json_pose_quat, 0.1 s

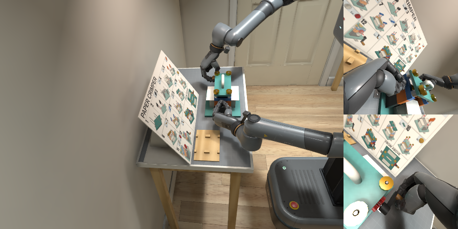R 557 -234 871, -29 4 -96, 95 11 -29, 12, tips 17 34 123, 25 65 124, 6 61 125, -14 43 56. L 524 -21 887, -6 -100 0, -98 5 18, 0, tips 16 -42 123, 24 -51 125, 6 -49 124, -13 -42 58. Base. Camera 566 772 1609, 17 -70 -69, -99 -10 -14
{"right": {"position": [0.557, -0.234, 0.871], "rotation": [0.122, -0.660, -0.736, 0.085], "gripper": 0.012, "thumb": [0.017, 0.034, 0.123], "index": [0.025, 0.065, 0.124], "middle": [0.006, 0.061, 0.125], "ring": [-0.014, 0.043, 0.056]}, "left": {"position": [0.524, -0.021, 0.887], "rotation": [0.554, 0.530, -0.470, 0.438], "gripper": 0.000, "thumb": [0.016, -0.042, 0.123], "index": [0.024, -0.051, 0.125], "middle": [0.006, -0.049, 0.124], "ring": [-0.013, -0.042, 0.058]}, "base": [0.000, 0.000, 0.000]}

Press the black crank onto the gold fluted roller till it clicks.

{"right": {"position": [0.554, -0.234, 0.863], "rotation": [0.157, -0.655, -0.729, 0.116], "gripper": 0.000, "thumb": [0.016, 0.039, 0.122], "index": [0.026, 0.064, 0.124], "middle": [0.006, 0.055, 0.122], "ring": [-0.013, 0.043, 0.056]}, "left": {"position": [0.525, -0.021, 0.887], "thumb": [0.018, -0.053, 0.119], "index": [0.024, -0.045, 0.122], "middle": [0.006, -0.045, 0.121], "ring": [-0.013, -0.043, 0.059]}}
